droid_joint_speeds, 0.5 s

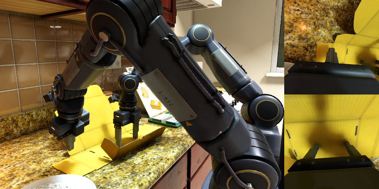R joints -21 46 10 87 -31 59 50, 492 -3 15, 6 0 -100, -5 -100 0, 90. L joints 20 29 26 96 -32 41 17, 557 213 57, 36 -18 -91, -6 -98 17, 0. Torso joints 499. Base. Camera 5 635 341, 54 -82 -19, -84 -54 -2

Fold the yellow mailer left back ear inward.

[0.00, 0.00, 0.00, 0.01, 0.00, 0.00, 0.00, 0.18, -0.16, 0.34, -0.05, -0.34, -0.14, 0.04, 0.10, 1.00, 0.000, 0.000, 0.000, 0.000]
